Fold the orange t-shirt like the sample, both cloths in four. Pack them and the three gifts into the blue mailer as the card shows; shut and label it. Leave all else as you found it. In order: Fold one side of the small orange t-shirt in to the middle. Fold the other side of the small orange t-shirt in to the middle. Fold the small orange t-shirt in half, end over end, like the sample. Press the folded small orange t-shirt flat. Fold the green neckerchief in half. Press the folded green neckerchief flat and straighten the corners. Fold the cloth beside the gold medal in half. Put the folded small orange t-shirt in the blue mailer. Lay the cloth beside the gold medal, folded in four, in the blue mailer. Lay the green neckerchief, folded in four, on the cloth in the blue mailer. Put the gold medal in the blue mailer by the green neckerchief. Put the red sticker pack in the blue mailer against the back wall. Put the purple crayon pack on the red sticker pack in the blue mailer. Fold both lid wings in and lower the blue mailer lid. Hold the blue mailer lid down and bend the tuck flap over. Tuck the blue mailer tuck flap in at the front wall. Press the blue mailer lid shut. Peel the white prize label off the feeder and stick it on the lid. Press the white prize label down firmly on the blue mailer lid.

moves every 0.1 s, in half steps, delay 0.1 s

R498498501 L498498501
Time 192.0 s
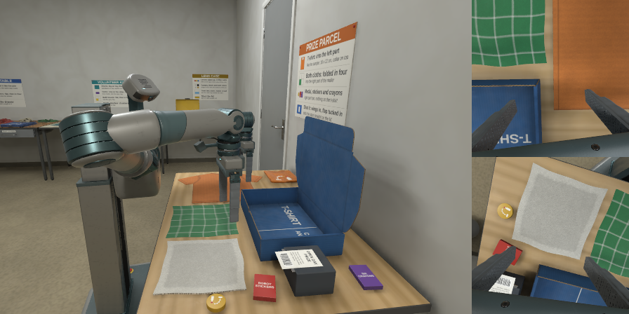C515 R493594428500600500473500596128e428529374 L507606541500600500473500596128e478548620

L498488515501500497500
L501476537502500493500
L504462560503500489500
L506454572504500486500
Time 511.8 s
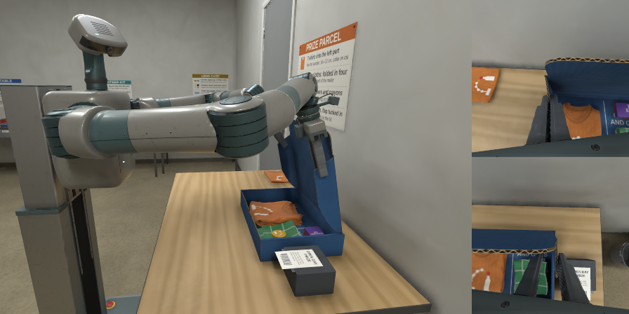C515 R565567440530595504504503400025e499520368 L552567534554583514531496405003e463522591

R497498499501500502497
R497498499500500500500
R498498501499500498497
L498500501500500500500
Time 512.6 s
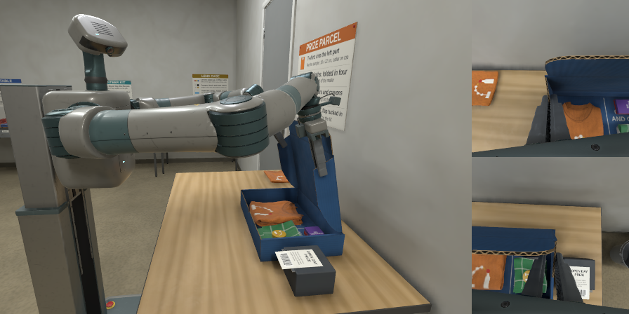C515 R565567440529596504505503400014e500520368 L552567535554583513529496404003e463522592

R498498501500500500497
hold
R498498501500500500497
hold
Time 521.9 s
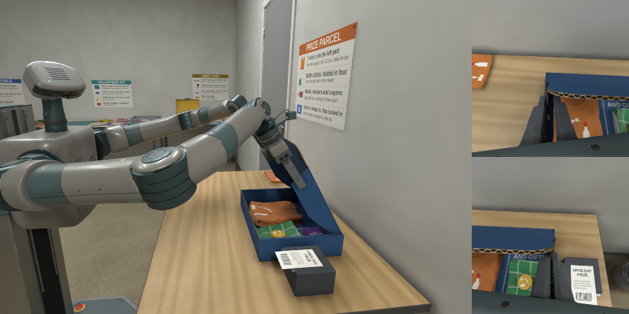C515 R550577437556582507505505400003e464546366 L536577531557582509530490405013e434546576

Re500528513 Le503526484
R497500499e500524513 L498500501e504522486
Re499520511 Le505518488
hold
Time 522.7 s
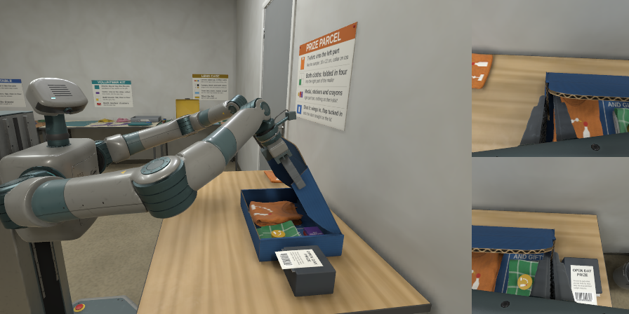C515 R550577437556582507505505400003e464551368 L536577532557582509530490405013e434550574

hold
R493506498501500496500 L491504497501500496500
R487512498501500491500 L482510495501500491500
R478522496503500484500 L473520494502498487500
R472530496504500480500 L467528494502498480500
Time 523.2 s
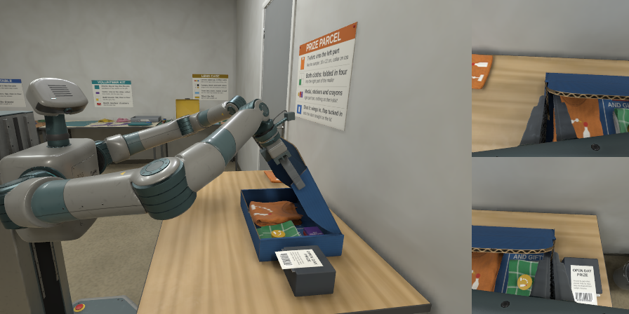C515 R548578437560580508506505400003e463552365 L534579531560579510530489405013e433552577

R467538496505500475500 L465536494503500476500
R463544495504500474500 L463540495504500474500
R463548495504500474500 L463544495504500472500
R465552494504500474500 L464546492504500472500
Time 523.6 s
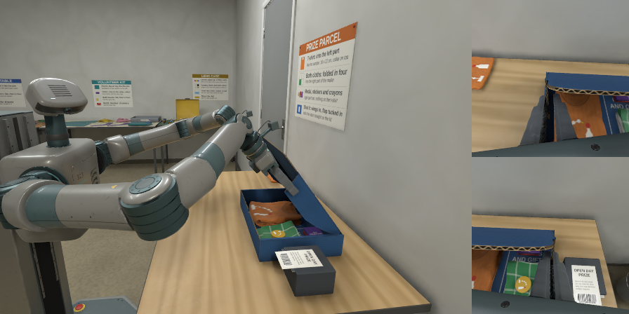C515 R543584436572569509506507400003e460559354 L529585530571569512528487405013e428559586

R467554496504500474500 L467548494504500472500
R469556495504500474500 L469550495504502472500
R472556496504500474500 L471552494504502472500
R474556498504500474500 L474550496504500472500
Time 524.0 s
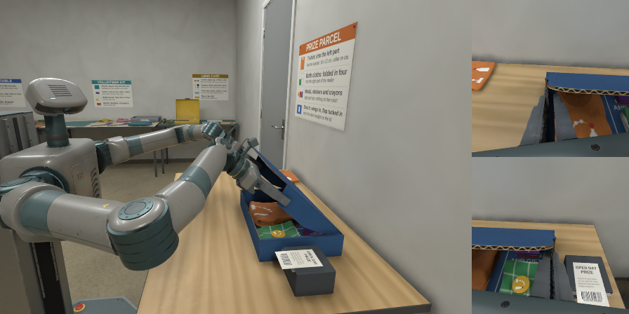C515 R538592435581557511508508401003e458569347 L524592530581557513526485405013e423568592

R477550499504500478500e491552478 L477546495503500476500
R483542499503500482500e493542485 L482536495502500480500e494538508
R487528500503500489500e496526493 L489522497e495522506
L493510498500500494500
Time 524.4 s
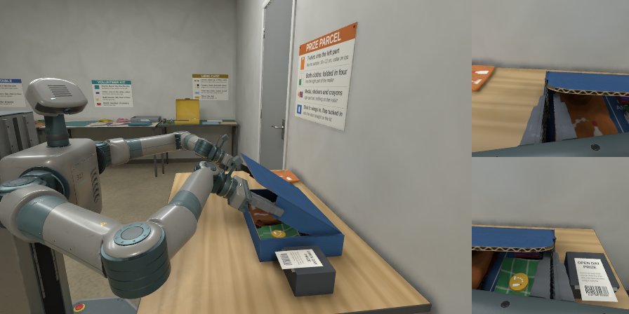C515 R534599435589545512509509401003e456576344 L520600529588545514524484404013e421575594

hold
L497498499
hold
hold
L483490499504502501500
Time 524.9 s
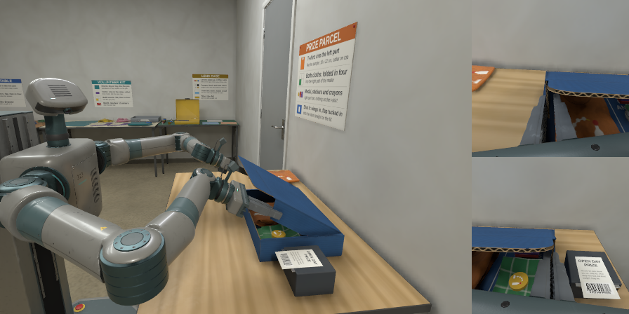C515 R534601435589543512509509401003e456577344 L520601529589544514523483404013e421576595

L470484499507504502503
L457478497509506501500
L455478497509506501500
L453478496511506501500
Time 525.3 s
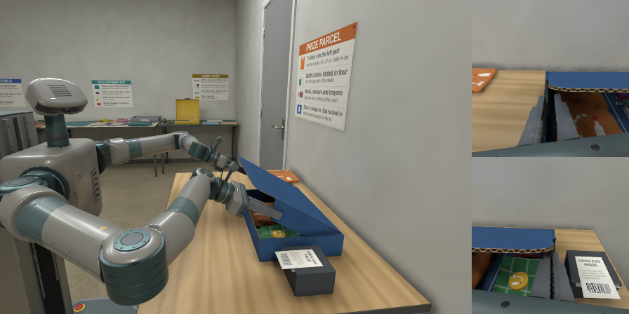C515 R534601435589543512509509401003e456577344 L514598528589544513521488403016e419574596

L456478499509506501504
L464480507497504505500
L476486518485504507503e465488528
L485492526474504510500
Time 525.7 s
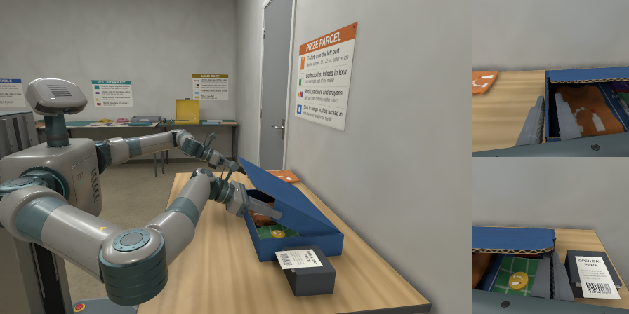C515 R534601435589543512509509401003e456577344 L508595529588546511518488402023e415572600

L489494526470504511503
L490492528466504513500
L489492526464504513503
L489494526462504514500
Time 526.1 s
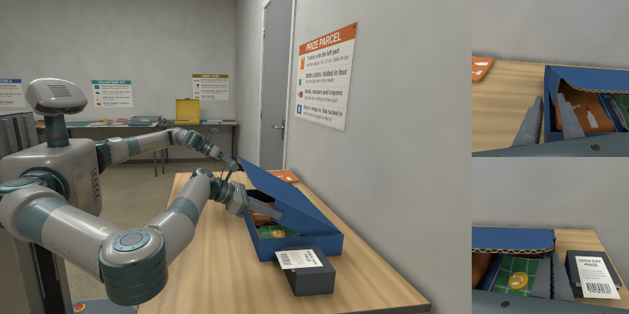C515 R534601435589543512509509401003e456577344 L507594534585553500518471406029e406571606

L491496524462504514507
L493498523461506514500
L494498521461506514507
L496500522459506515500
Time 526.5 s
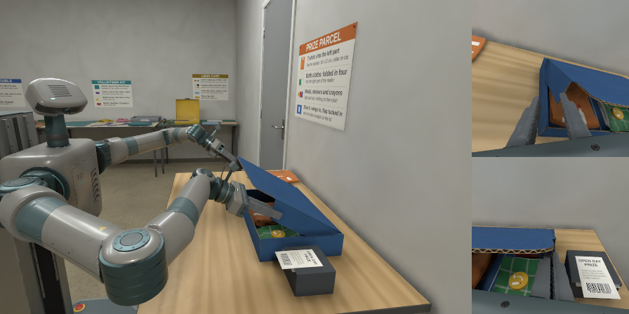C515 R534601435589543512509509401003e456577344 L506594538580558485518452414043e397573611

L500500521457506516508e462508518
L505504522457506516500e465506515
L507502521457504516508e473510513
L508502520457504516500
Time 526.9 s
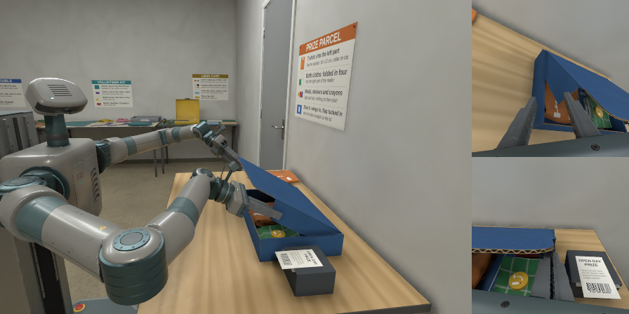C515 R534601435589543512509509401003e456577344 L506595542573559467521434428059e391574615

L510500520455504516507
L512502517455506516500
L513502515455506516508
L513504508457506516500
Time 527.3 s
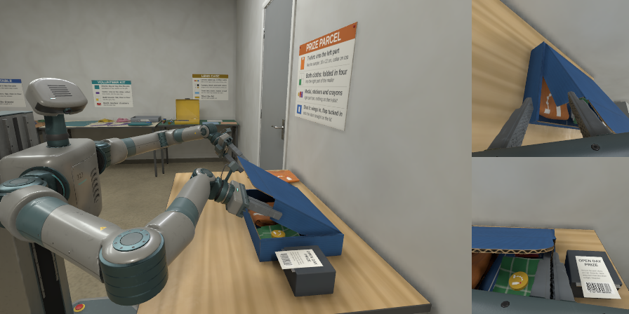C515 R534601435589544512509509401003e456577344 L509596546565555448528418449074e389578615

L514502504457506516504
L512500498457506516500
L513500494459504515504
L512502490459504515500
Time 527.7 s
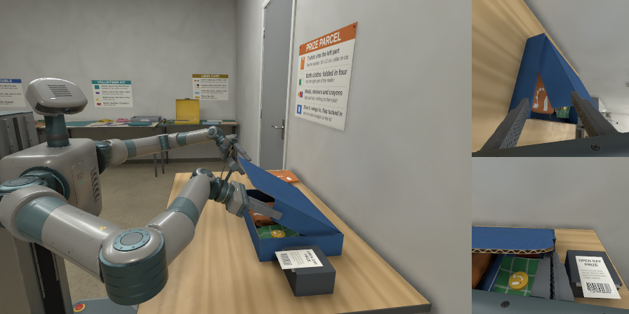C515 R534601435589544512509509401003e456577344 L511596546560547435533412468082e391583614

L514504483461504514504
L514504479462504514500
L514504477464504513503
L513504475466504511500
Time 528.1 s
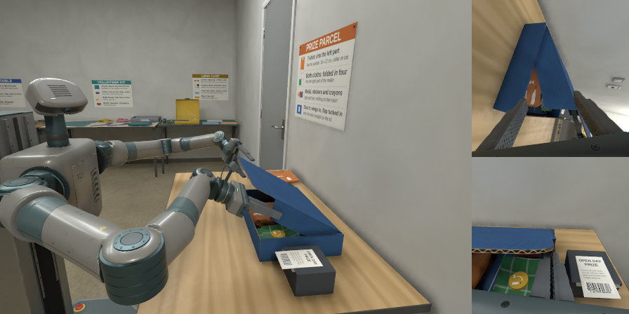C515 R534601435589544512509509401003e456577344 L514597543554535424541410487089e395590612

L515506474466504511503
L514504472468504510500
L513504473472504511500
L509500481482502508500
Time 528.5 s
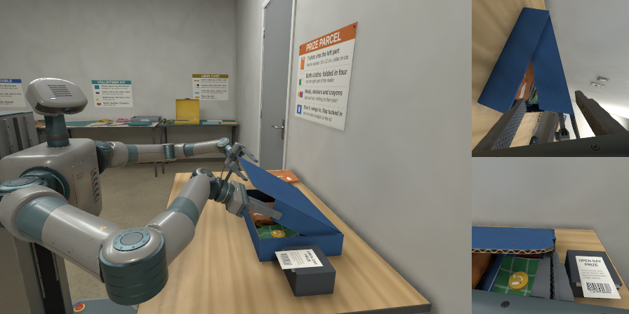C515 R534601435589544512509509401003e456577344 L516598538550522416547412505092e399596608

hold
L501498496496500501500
hold
L497498499
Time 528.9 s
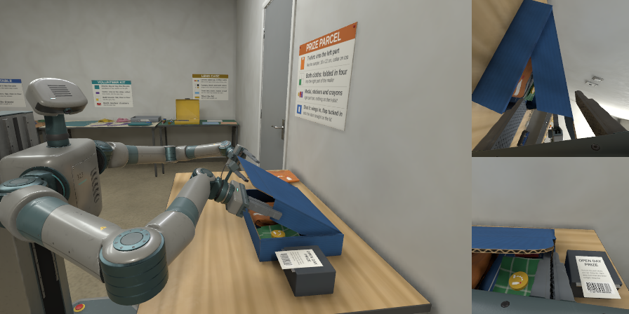C515 R534601435589544512509509401003e456577344 L517599537550521416548413507092e400598607

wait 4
L497498497
hold
hold
L499498498
hold
hold
L507498487500500500497
